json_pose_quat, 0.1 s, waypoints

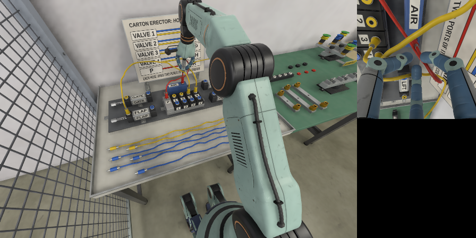R 650 -25 164, 18 0 -98, 89 -42 16, 15, tips 0 -15 146, 13 8 147, -13 8 146. Base. Head -17 53. Camera 52 188 553, 58 -18 -80, -29 -96 0
{"arm": {"position": [0.650, -0.025, 0.164], "rotation": [0.047, 0.840, 0.535, 0.077], "gripper": 0.015, "thumb": [0.000, -0.015, 0.146], "index": [0.013, 0.008, 0.147], "middle": [-0.013, 0.008, 0.146]}, "base": [0.000, 0.000, 0.000], "head": [-0.297, 0.923]}

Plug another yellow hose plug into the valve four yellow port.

{"arm": {"rotation": [0.047, 0.840, 0.536, 0.077], "thumb": [0.000, -0.015, 0.147], "middle": [-0.014, 0.007, 0.146]}, "head": [-0.295, 0.910]}
